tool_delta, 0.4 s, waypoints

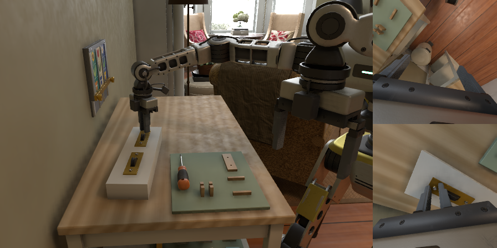R -152 412 949, 0 100 0, 66 0 -76, 18. L 205 234 423, 0 100 0, 59 0 -81, 110. Base. Camera 483, 0 39 92, 100 0 0

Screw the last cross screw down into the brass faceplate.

R500500500500500475505 L500500500 B500500500
